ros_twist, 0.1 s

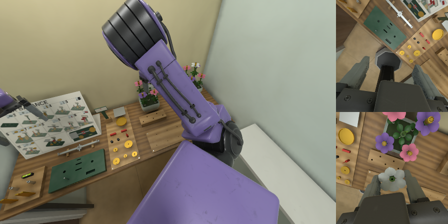R 491 -447 264, 8 0 -100, -3 -100 0, 53. L 565 37 405, 0 0 -100, 0 -100 0, 94. Base. Head -55 52. Camera 93 -62 730, 35 -50 -79, -82 -57 0

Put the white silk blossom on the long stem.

right_twist: {linear: {x: 0.177, y: -0.100, z: 0.125}, angular: {x: 0.01, y: 0.02, z: 0.05}}
right_gripper: {position: 0.047}
left_twist: {linear: {x: 0.000, y: 0.000, z: 0.000}, angular: {x: 0.00, y: 0.00, z: 0.00}}
left_gripper: {position: 0.094}
cmd_vel: {linear: {x: 0.000, y: 0.000}, angular: {z: 0.00}}
head: {pan: 0.00, tilt: 0.00}
